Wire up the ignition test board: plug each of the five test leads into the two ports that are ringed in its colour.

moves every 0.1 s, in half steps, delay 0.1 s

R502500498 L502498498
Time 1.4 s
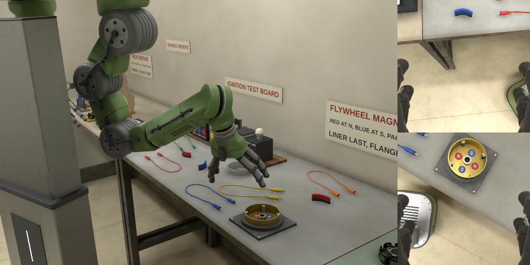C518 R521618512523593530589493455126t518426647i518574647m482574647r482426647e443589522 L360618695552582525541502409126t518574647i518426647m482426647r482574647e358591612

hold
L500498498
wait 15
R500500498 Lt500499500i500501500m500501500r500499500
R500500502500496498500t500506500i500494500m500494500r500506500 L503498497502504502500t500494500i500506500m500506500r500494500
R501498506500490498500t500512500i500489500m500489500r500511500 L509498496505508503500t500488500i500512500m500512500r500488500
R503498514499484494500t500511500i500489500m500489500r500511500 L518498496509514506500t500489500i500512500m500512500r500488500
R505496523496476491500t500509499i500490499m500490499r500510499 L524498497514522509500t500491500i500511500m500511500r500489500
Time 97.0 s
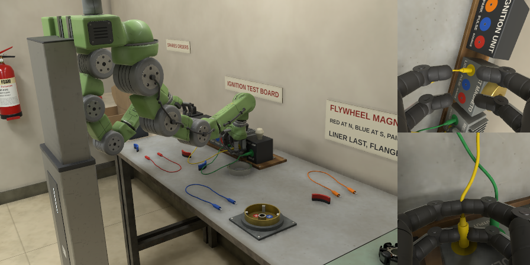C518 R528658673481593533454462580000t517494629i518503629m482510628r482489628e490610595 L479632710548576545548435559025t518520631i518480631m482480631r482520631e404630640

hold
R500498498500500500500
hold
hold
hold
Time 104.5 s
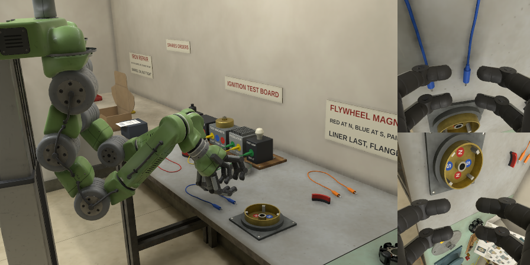C518 R521631527565575508560442555026t518479631i518521630m482521631r482479631e419630513 L511656579537593492577475559026t518521631i518479631m482479631r482521631e417626600

hold
hold
R498498502 L498498502
hold
R497498503 L498498502
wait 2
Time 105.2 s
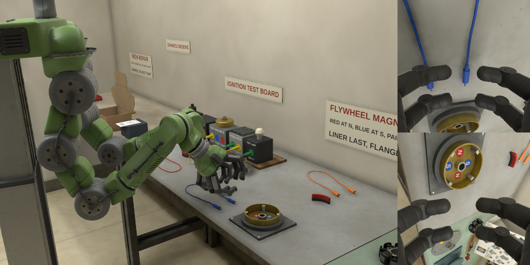C518 R521631527565575508560442555026t518479631i518521630m482521631r482479631e419630514 L511656579537593491577475559026t518521631i518479631m482479631r482521631e417626600

hold
L502504500502500508500
L508512500504498518500
L518520498506498529500
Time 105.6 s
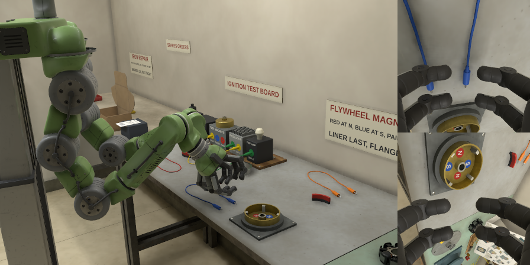C518 R521631527565575508560442555026t518479631i518521630m482521631r482479631e419630513 L511657579533594492578477559026t518521631i518479631m482479631r482521631e419625600

L524528497508500537500
L524532497508500537500
L520534498507500533500
L510532500505500522500
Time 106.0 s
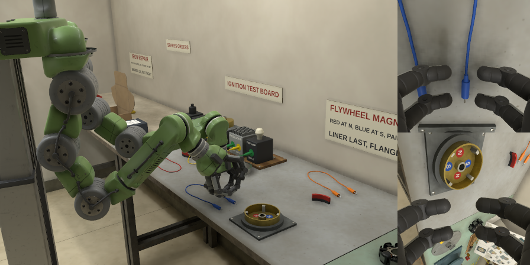C518 R521631527565575508560442555026t518479631i518521630m482521631r482479631e419630513 L515664578508600498581495558026t518521631i518479631m482479631r482521631e434617597

L502528500502500510500
L498524500
L498514500500500500500
L498506500
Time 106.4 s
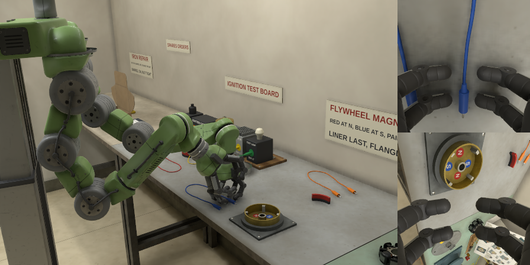C518 R521631527565575508560442555026t518479631i518521630m482521631r482479631e419630513 L516670578500600500581500558026t518521631i518479631m482479631r482521631e441612595

L498502500
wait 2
Lt500495500i500505500m500505500r500495500
hold
Li500505500m500505500r500495500
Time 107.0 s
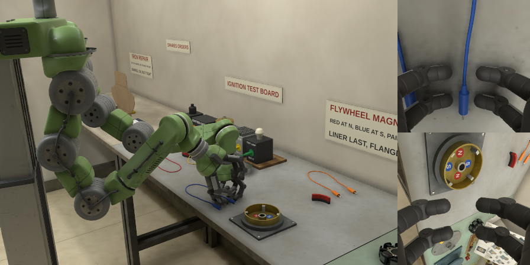C518 R521631527565575508560442555026t518479631i518521630m482521631r482479631e419630514 L516670578500600500581500558024t518520630i518480630m482480630r482520630e441613595

Lt500497500i500505500m500505500r500495500
Li500505500m500505500r500495500
Lt500498500i500505500m500505500r500495500
Lt500497500i500504500m500505500r500495500
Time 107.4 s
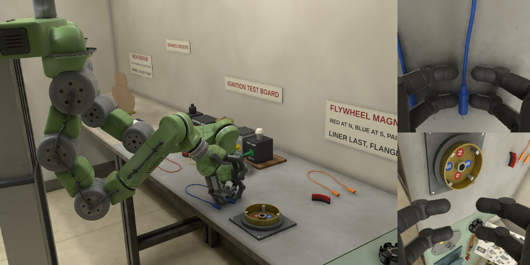C518 R521631527565575508560442555026t518479631i518521630m482521631r482479631e419630513 L517670578500600500581500558012t518515630i518487630m482487630r482513630e441613595

Lt500496500i500504500m500499500r500501500
Lt500496500i500504500
Lt500496500i500504500m500499500r500501500
Lt500496500i500504500
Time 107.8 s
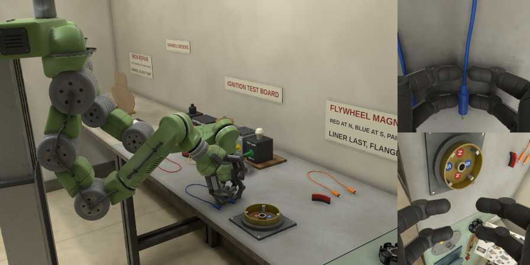C518 R521631527565575508560442555026t518479631i518521630m482521631r482479631e419630513 L516670578500600500581500558004t518511630i518491630m482487630r482513630e441613595

Lt500496500i500505500
Lt500496500i500505500
Lt500496500i500505500
Lt500495497i500509495m500509496r500491496
Lt500485488i500524481m500524484r500476484
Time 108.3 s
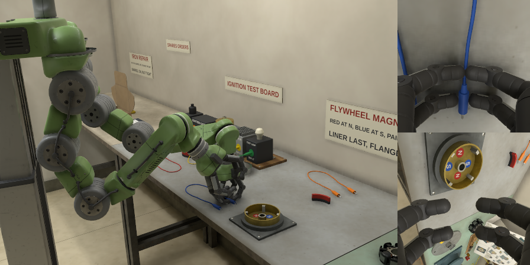C518 R521631527565575508560442555026t518479631i518521630m482521631r482479631e419630513 L517670578500600500581500558000t518508631i518493631m482487631r482514631e441612595

Lt500476478i500533465m500534469r500466469
Lt500475476i500534462m500535466r500465466
L497496503t500477479i500533465m500534468r500465468
L498490502i500533466
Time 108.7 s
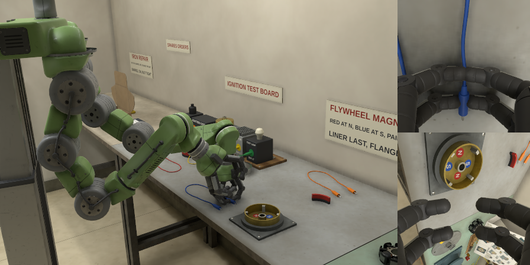C518 R521631527565575508560442555026t518479631i518521630m482521631r482479631e419630513 L516671578500600500581500558000t518505629i518497629m482490628r482511628e441613595

L498478500t501477479
L498460500r500466469
R497500503 L493444506499500496500
R493504508500500502500 L483436518498500490500
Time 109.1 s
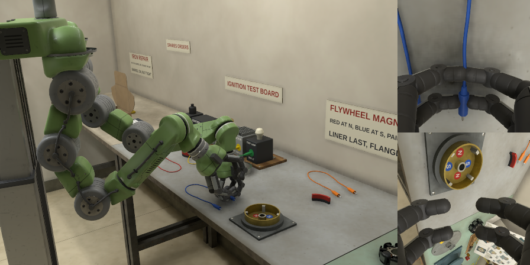C518 R521631527565575508560442555026t518479631i518521630m482521631r482479631e419630513 L516666578500600500581500558000t517505629i518496629m482490628r482511628e441612595

R484512522501498506500 L467442538496500482500
R473524545505498513500 L449454560492500471500i500533465
R461538566506498519500 L437466577490500463500
R454550581505496523500 L430474584491500459500
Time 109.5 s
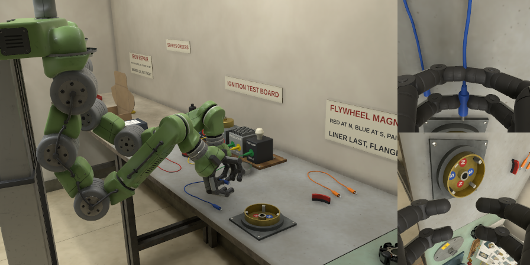C518 R519634532561578510562444554026t518479631i518521630m482521631r482479631e418630513 L511654585514599496581491558000t517505629i518496629m482490628r482511628e430618600

R449556586505496525500 L432480584491500459500
R449556586507496525500 L435482579489500459500
R450554584507496525500 L446486565491500467500
R452552582507496525500 L462490545495498477500
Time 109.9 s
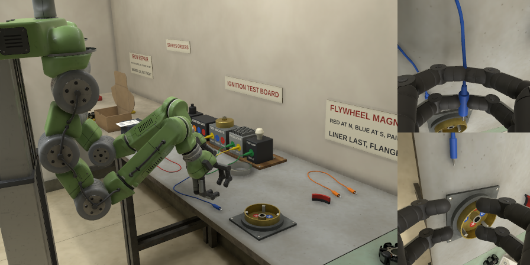C518 R508646550546587515570453554026t518479631i518521630m482521631r482479631e418630514 L498649603543590489575471560000t517505629i518496629m482490628r482511628e403629608

R461544568508496521500 L478494523499498488500
R473530547507496515500 L491498508499500496500
R485516524
L500500500500500500500
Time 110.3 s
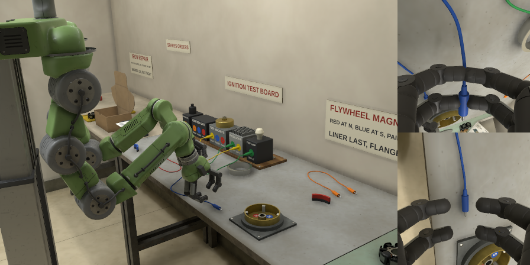C518 R499656565533592520575462554026t518479631i518521630m482521631r482479631e420631515 L493647609553584487571465561000t517505629i518496629m482490628r482511628e392631608

R496500501500500502500
hold
hold
hold
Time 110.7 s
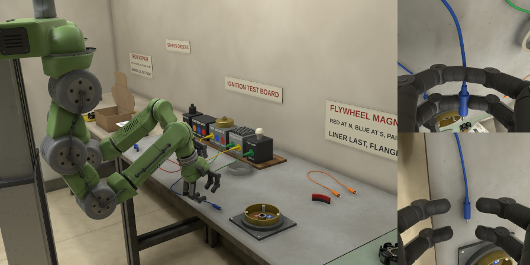C518 R499657566531593520576463554026t518479631i518521630m482521631r482479631e420631515 L493647609553584487571465561000t517505629i518496629m482490628r482511628e392631608

L498498498
R500498498
R500498498
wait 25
R505504503495500507500
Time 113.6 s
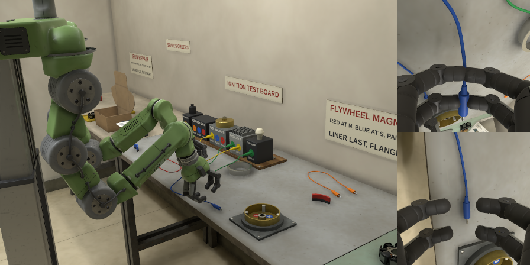C518 R499657566531593520576463554026t518479631i518521630m482521631r482479631e420631515 L493647609553584487571465561000t517505629i518496629m482490628r482511628e392631608

R509510506491500514500
R515520511485498524500
R519528514480498529500
R519532514478500531500
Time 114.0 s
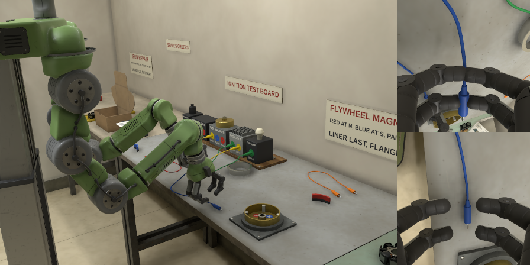C518 R501660567518598512579478557026t518479631i518521630m482521631r482479631e428629520 L493647609553584487571465561000t517505629i518496629m482490628r482511628e392631608

R517532513480500529500
R510532508488498519500
R503530503495500507500
R498522498498500502500
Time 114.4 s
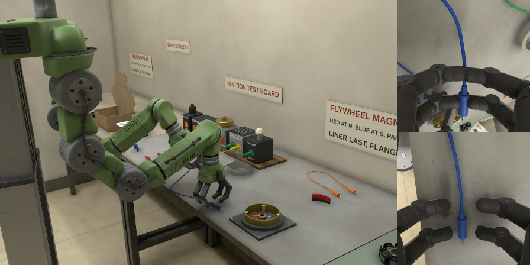C518 R504668569501600500581499559026t518479631i518521630m482521631r482479631e440624528 L493648609553584487571465561000t517505629i518496629m482490628r482511628e392631608

R498514498
hold
hold
hold
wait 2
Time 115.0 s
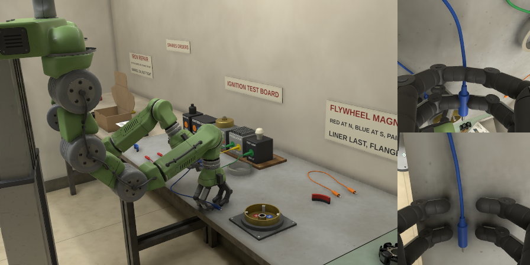C518 R504670569500600500581500559026t518479630i518521630m482521630r482479630e441625529 L493647609553584487571465561000t517505629i518496629m482490628r482511628e392631608

hold
Rt500502500i500499500m500499500r500501500
Rt500506500i500495500m500495500r500505500
hold
Ri500495500m500495500r500505500
Rt500502500i500495500m500495500r500505500
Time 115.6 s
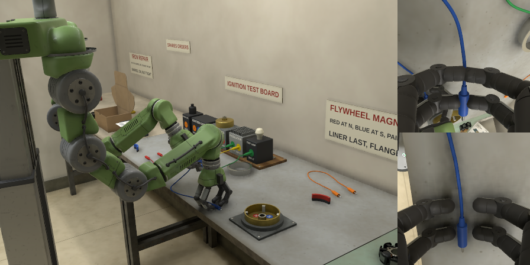C518 R504670569500600500581500559016t518484630i518517630m482517630r482483630e441625529 L493647609553584487571465561000t517505629i518496629m482490628r482511628e392631608

Rt500502500i500495500m500495500r500505500
Rt500503500i500496500m500495500r500505500
Rt500503500i500496500m500498500r500502500
Rt500504500i500495500m500501500r500499500
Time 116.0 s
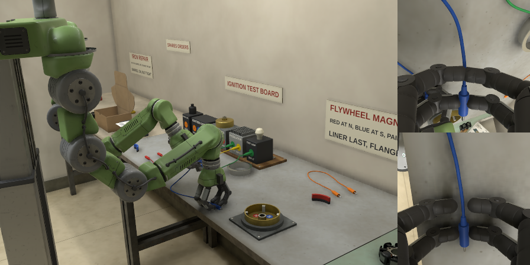C518 R504670569500600500581500559008t518487630i518512630m482512631r482487631e441625529 L493647609553584487571465561000t517505629i518496629m482490628r482511628e392631608

Rt500504500
Rt500504500i500495500
Rt500504500i500495500
Rt500504500
Rt500504500i500495500
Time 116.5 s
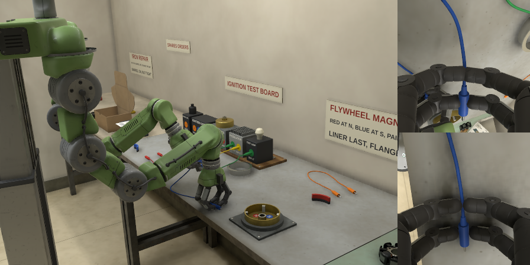C518 R504670569500600500581500559000t518491631i518507631m482514630r482486630e441625529 L493647609553584487571465561000t517505629i518496629m482490628r482511628e392631608

Rt500502498i500495497m500495498r500505498
Rt500513490i500479484m500479487r500521487
Rt500522480i500468468m500468473r500532473
Rt500525477i500465462m500466467r500534467
